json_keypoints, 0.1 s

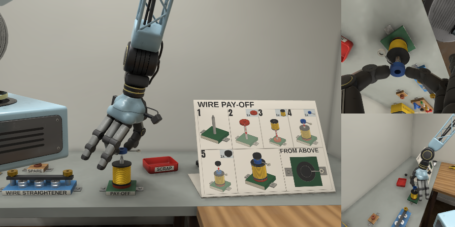R 494 167 120, -4 25 -97, -98 -20 0, 27, tips 0 -27 158, 30 110 169, 0 23 160, -30 109 169. Base. Camera -61 -549 389, 72 67 -17, 69 -73 3
{"arm": {"points": [499.7, 137.6, 236.3, 517.5, 171.8, 120.3, 471.1, 162.5, 120.1], "thumb": [0.0, -27.4, 157.5], "index": [30.3, 109.5, 168.7], "middle": [0.0, 23.1, 160.2], "ring": [-30.3, 109.1, 168.8]}, "base": [0.0, 0.0, 0.000]}

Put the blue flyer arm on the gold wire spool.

{"arm": {"points": [499.0, 137.9, 222.3, 510.2, 170.1, 106.2, 478.8, 163.7, 105.8], "thumb": [0.0, -25.1, 157.2], "index": [30.3, 108.9, 169.0], "middle": [0.0, 19.8, 158.8], "ring": [-30.3, 109.5, 168.4]}}
